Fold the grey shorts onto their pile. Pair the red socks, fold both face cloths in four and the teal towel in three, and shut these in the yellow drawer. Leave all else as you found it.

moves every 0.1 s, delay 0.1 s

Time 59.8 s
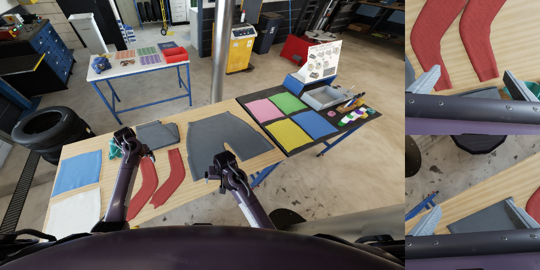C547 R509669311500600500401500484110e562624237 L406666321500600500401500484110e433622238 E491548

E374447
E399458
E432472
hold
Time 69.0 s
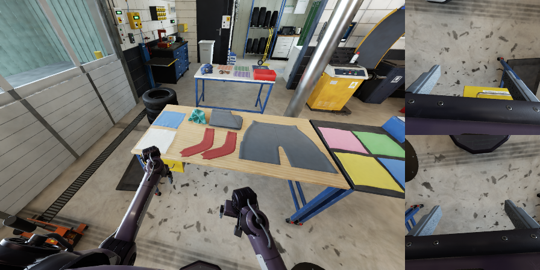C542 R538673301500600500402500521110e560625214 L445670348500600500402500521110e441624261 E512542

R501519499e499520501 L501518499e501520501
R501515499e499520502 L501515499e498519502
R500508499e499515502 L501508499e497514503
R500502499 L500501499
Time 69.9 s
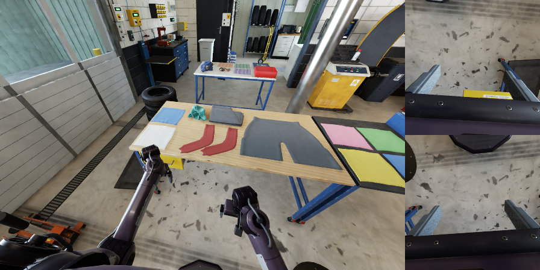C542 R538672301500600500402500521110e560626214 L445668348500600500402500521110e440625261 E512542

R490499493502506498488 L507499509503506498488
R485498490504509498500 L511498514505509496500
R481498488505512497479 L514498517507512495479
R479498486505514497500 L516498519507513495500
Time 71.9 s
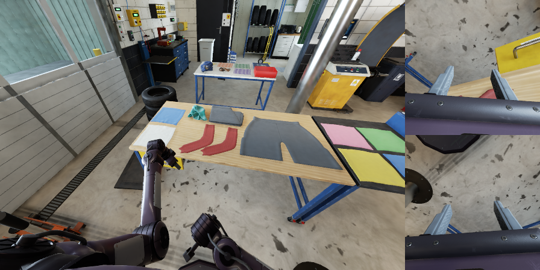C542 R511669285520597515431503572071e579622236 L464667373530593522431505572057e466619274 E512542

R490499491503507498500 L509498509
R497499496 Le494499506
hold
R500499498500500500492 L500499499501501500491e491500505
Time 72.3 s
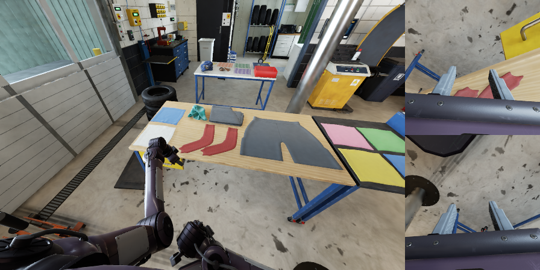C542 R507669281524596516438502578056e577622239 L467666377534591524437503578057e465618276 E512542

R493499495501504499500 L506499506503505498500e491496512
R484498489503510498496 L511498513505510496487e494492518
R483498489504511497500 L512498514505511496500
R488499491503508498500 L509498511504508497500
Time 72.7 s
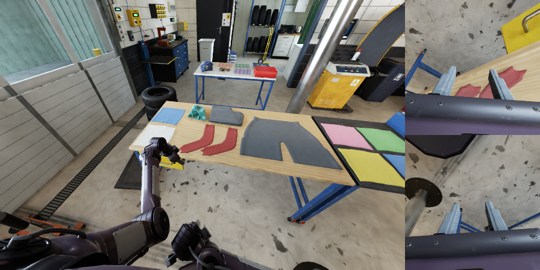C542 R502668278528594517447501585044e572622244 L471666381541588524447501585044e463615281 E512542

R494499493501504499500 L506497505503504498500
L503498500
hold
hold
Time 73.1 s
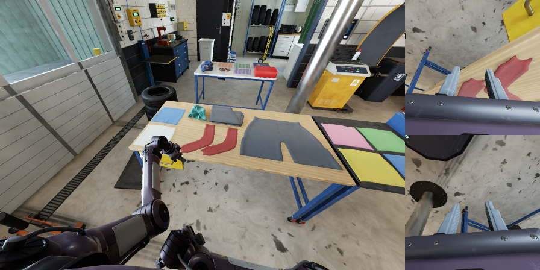C542 R500668277530594517451500587044e571622245 L472666383543587525450500587044e463614283 E512542

L500499499
hold
hold
hold
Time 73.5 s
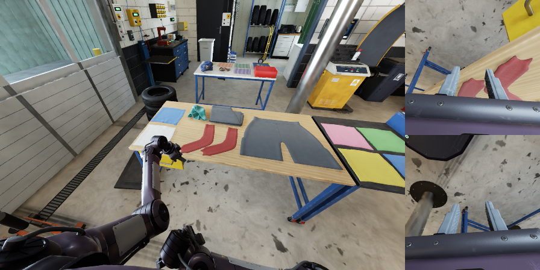C542 R500668277530594517450500587044e571622245 L472666383543587525450500587044e463614283 E512542

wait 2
L501498498
R501499498
L501498498
hold
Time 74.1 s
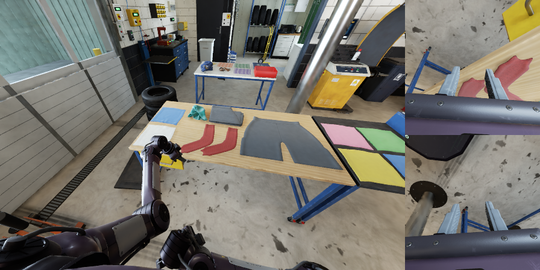C542 R500668276530594517450500587044e571622245 L472665383543587525450500587044e463614283 E512542

hold
hold
B502501499
B506502496
B510504492
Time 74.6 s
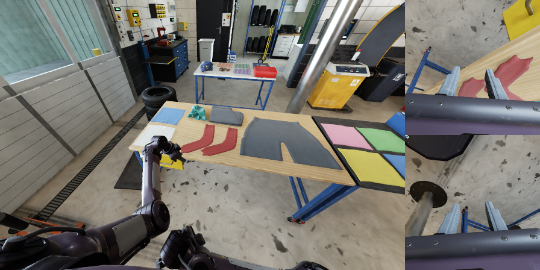C541 R501668277530594517450500587044e571622246 L472665383543587525450500587044e463614284 E512542

B515506489
B520509486
B525510482
B529511479
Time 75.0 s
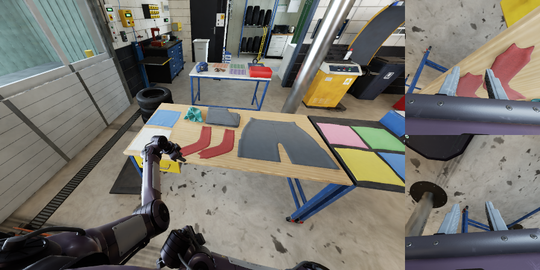C542 R501668277530594517450500587044e571622245 L472665383543587525450500587044e463614282 E512542

B533513476
B537515473
B540516471
B543516469
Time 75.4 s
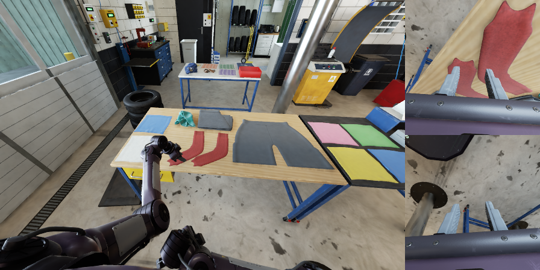C542 R501668277530594517450500587044e571622246 L472665383543587525450500587044e463614283 E512542

B546517467
B549519465
B551520463
B552520462
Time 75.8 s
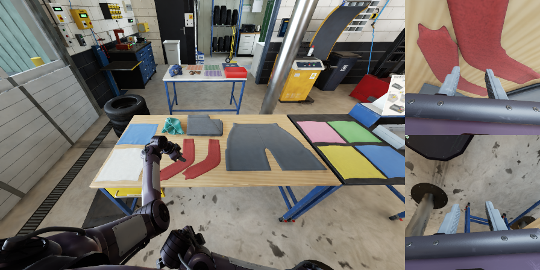C542 R501668277530594517450500587044e571622243 L472665383543587525450500587044e463614279 E512542

B554520461
B555520461
B556521460
B556521460
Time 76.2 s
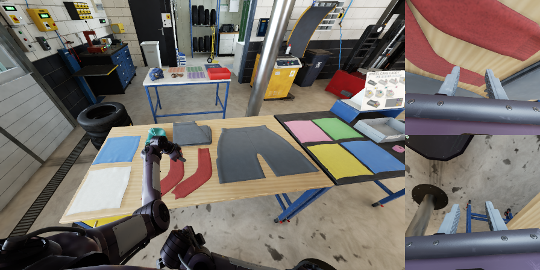C542 R501668277530594517450500587044e571622245 L472665383543587525450500587044e463614283 E512542

B556521460
B555521461
B553520461
B551519462
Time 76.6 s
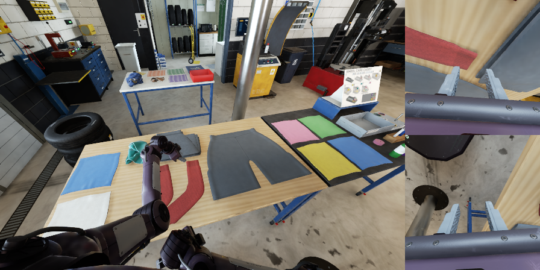C542 R501668276530594517450501587044e571622243 L472666382543587525450500587044e463614279 E512542

B550519464
B548519466
B545518467
B542516469
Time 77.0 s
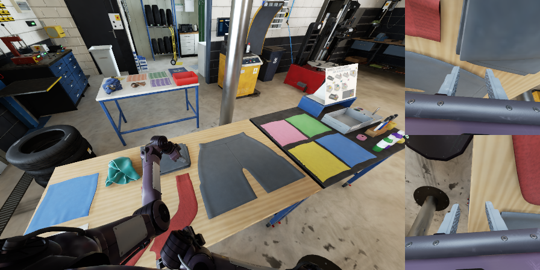C542 R501668276530594517450501587044e571622245 L472666382543587525450500587044e463614282 E512542

B539515472
B535514475
B531512478
B527510480
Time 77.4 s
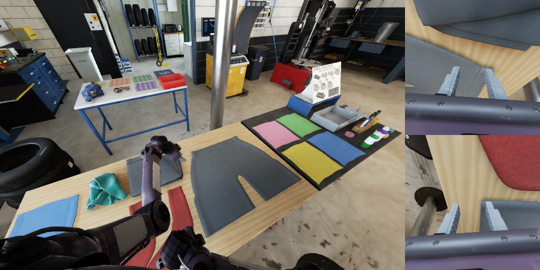C542 R501668276530594517450501587044e571621244 L472665382543587525450500587044e463614280 E512542

B523509483
B518508487
B514506490
B509504494
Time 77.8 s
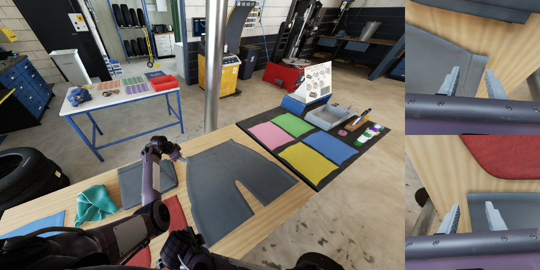C542 R501668276530594517450501587044e571621245 L472665382543587525450500587044e463614282 E512542

B504502497
hold
hold
hold
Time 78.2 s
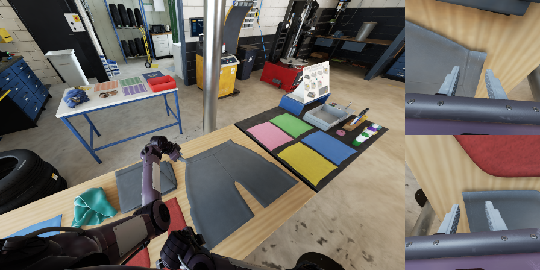C542 R500668276530594517450500587044e571622245 L472665382543587525450500587044e463614283 E512542

hold
hold
E492511
E475533
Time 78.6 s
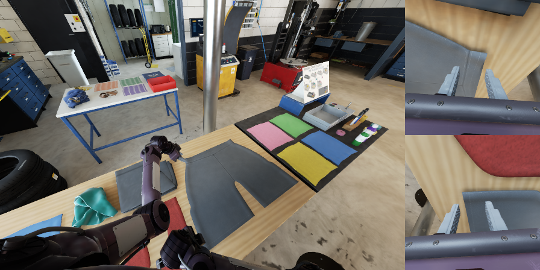C543 R500667277530594517449500586044e570621247 L469665382543587526449500586044e462614282 E511543

E458555
L501499498 E453562
E465547
hold
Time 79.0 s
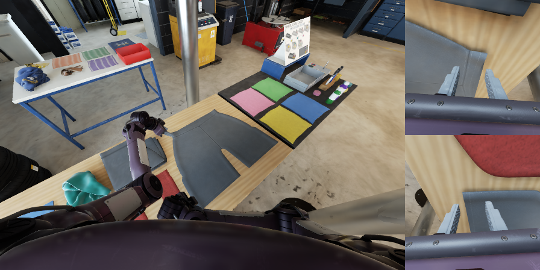C555 R492663279526594522435500576044e567617261 L445661379538587532435500576044e454610279 E502556

hold
hold
hold
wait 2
R502503501 L503503501
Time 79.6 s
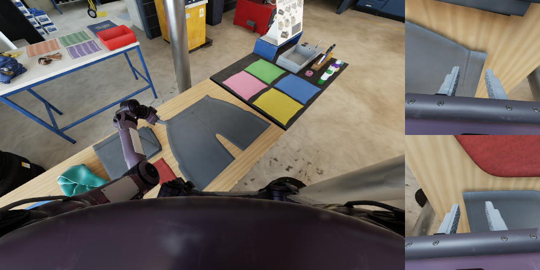C557 R491663280526594522434500575044e566616264 L441660378537587533434500575044e453609278 E500558

R504508504 L505508503
R505512507 L508514506
R506515509 L510518508
R506517510 L510519508
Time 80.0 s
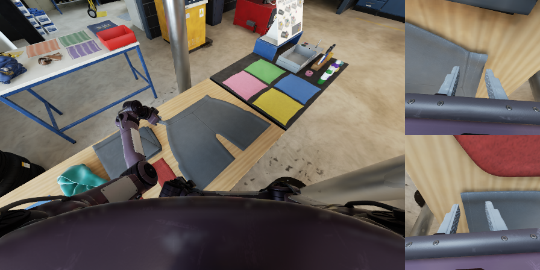C557 R492667282526594522434500575044e567617262 L444665380538587533434500575044e450609279 E500558

R506516509 L510518508500501500500
R505513507 L508515506
R504509505 L505510503
R502505503 L503504501
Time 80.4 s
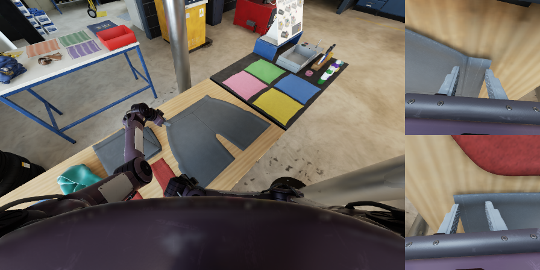C558 R494674286526594522434501575044e569617261 L447673383538587532434501576044e447607281 E500558

R501501500500501500500
L501499499
hold
hold
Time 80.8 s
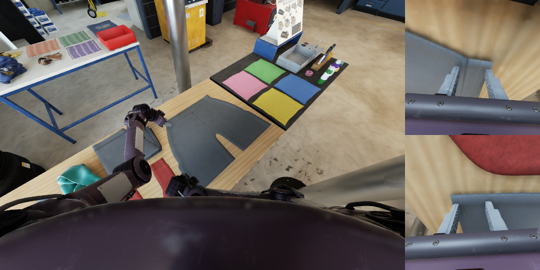C557 R494674287526594522434501575044e568617260 L448674384538587533434500575044e446607281 E500558

R501501499 L501500499
R501502499
R501502499 L501500498
R500502499 L501500498
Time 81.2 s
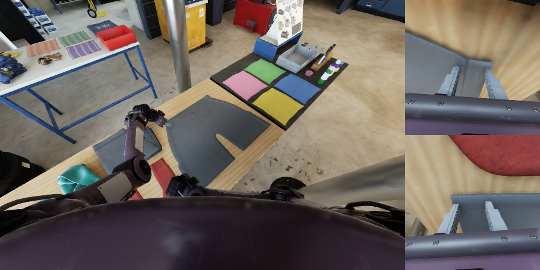C557 R495675287526594522434501575044e568617260 L448675384538587533434500575044e446607281 E500558

R500503499 L501501499
R501503499
R501502499 L500500499
R501503499
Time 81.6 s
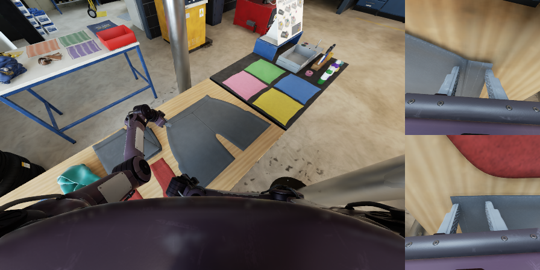C557 R494676287526594522434501575044e568617260 L448675384538587533434500575044e446607282 E500558

L501500499
R501502499500500500495 L501501499500500500495
R500502500 L501501498
R499502501500500500490 L502501497500500500490
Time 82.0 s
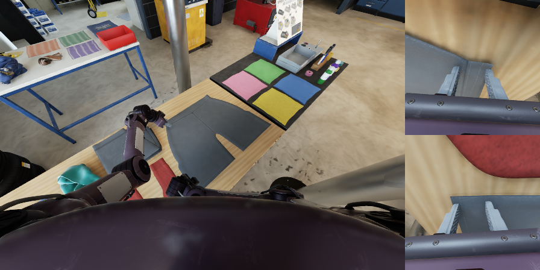C557 R494676287526594522434501575044e568617260 L448676384538587533434500575040e446607282 E500558

R499502501 L503501496
R499502502500500500490 L503501496500500500494
R499502502 L503502497
R499501502 L503502497500500500494
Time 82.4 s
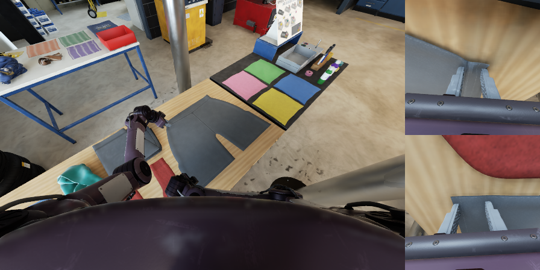C557 R493676288526594522434501575034e567617260 L448676383538586533434500575028e446608281 E500558

R499501502500500500490 L503501496
R499502502501500501490 L503501496499500500494
R500502501501500500492 L503502496
R499502502500500500490 L503502496499500500494
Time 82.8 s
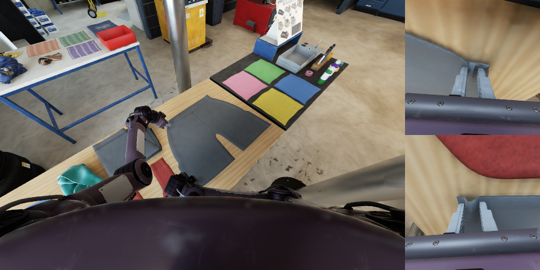C557 R493676289526594523434500575017e566617261 L449676383537587533434500575017e447609280 E500558

R499502502500500500494 L503501495
R499502501500499500493 L503502495500500500497
R499502501 L503502496
R499502502500500500495 L503501496499500500495
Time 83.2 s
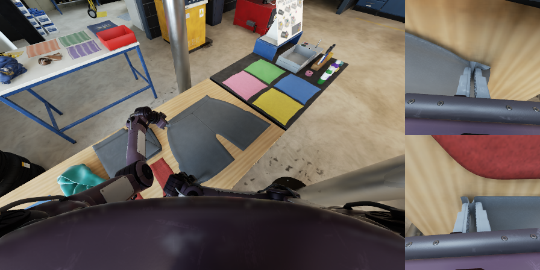C557 R492676290526594522434500575010e565618261 L450676382537586534434499575006e448609279 E500558

R499502502500500500495 L503502496
R499502502 L503502496
hold
hold
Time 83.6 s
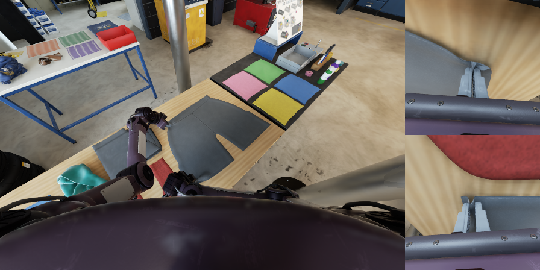C557 R491676291526594522434501575009e564618261 L450676381537587533434500575003e449610278 E500558

hold
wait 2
R503496501500500502500 L502500498
R505489503500500503500 L502496499499500501500
R507480505499500505500 L503491500498500501500
